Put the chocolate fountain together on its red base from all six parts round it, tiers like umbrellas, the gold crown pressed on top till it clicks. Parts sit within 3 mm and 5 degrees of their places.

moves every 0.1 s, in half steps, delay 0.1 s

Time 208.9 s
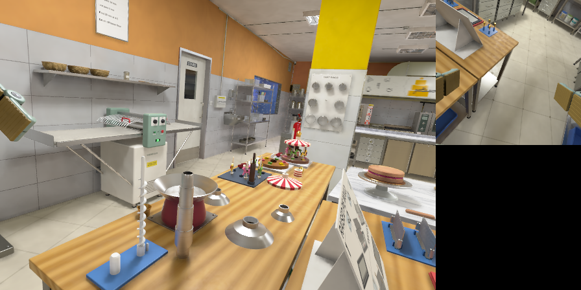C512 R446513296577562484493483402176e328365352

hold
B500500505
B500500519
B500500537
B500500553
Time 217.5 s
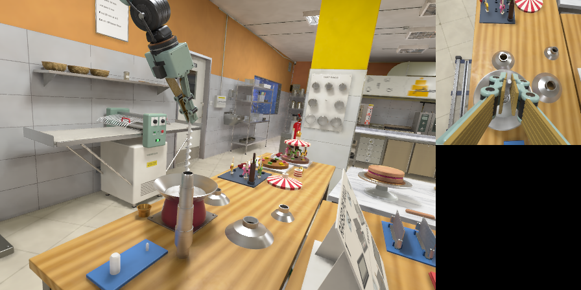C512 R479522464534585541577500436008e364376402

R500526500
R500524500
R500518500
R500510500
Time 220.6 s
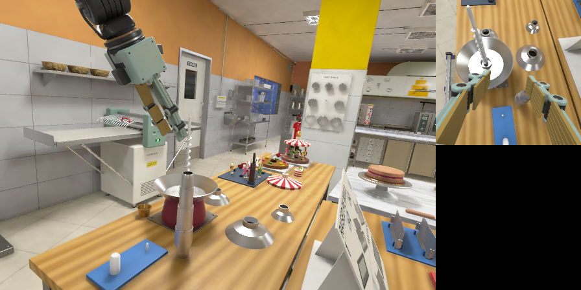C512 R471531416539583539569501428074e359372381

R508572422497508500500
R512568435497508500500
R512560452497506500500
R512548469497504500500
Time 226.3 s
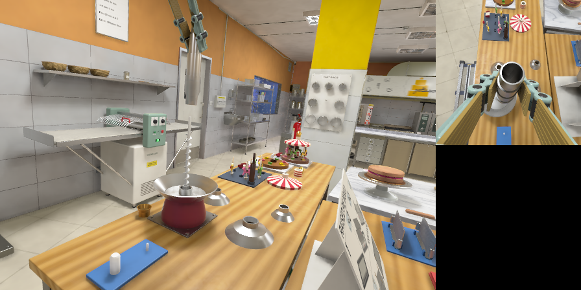C512 R480463457534584542579499438038e340366392

R495536544
R497534523503496500500
R499526507
R499516499
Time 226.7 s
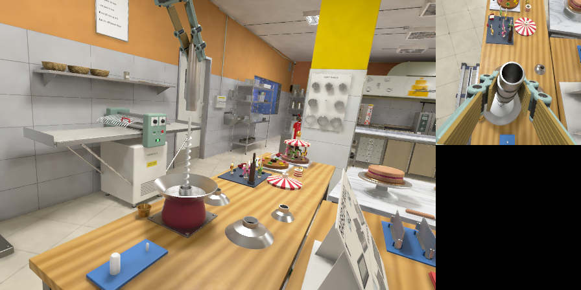C512 R479469464533584544580499440038e342366394

R499508499501500501500
hold
hold
R501514501
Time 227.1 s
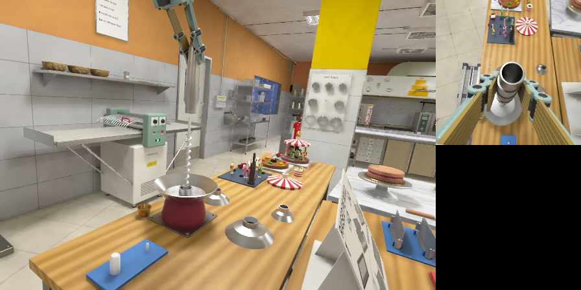C512 R479471464533584544580500440038e342367394

R501532501499500499500
R501550501
R499558499
R499560499
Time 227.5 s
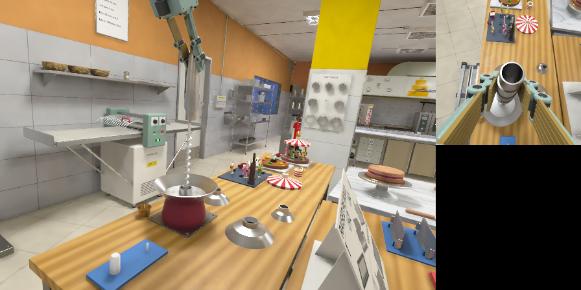C512 R479480464533583544580499440038e345367395

R499562499
R499558499
R500556500
R500566500
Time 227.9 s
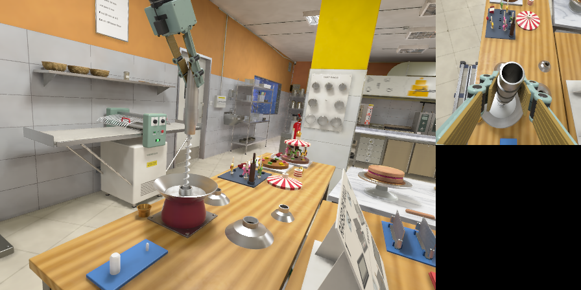C512 R479492464533583544580499440038e349369396

R500578500
R499592499
R499596499
R499598499
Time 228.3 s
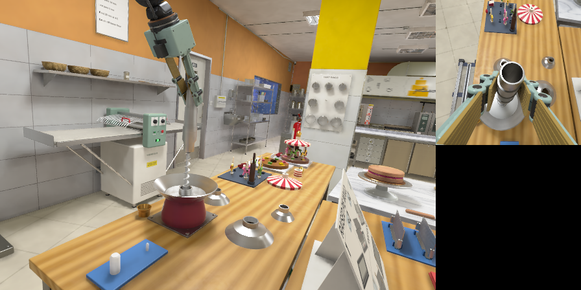C512 R479510464534583544580499440038e358373399

R499598499
R499596499
R500588500
R499578499
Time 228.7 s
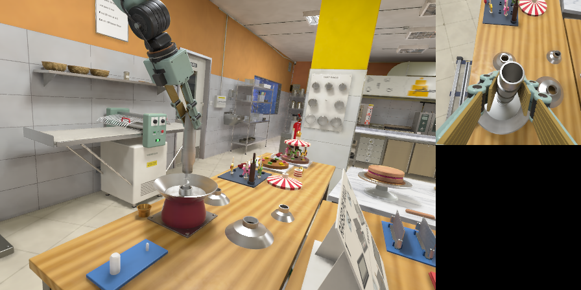C512 R479531464533583544580499440038e369378402

R499562499
R497544497
R497530500
R497526500
